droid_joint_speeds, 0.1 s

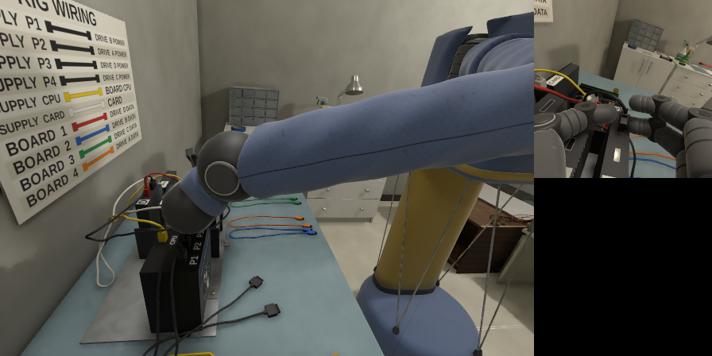R joints 87 26 108 78 31 67 32, 235 -985 969, -95 -2 -30, -10 97 23, 13, tips 0 -19 158, 15 16 160, -15 16 159. Torso joints 685. Base. Camera 787 -902 1231, -91 9 -41, 7 100 7

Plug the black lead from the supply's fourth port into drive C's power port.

[0.02, -0.02, -0.01, 0.00, 0.00, 0.03, 0.01, 0.85, 0.000, 0.000, 0.000, 0.000, 0.000, 0.000, 0.000, 0.000, 0.000, 0.002, 0.000, 0.000, 0.00]
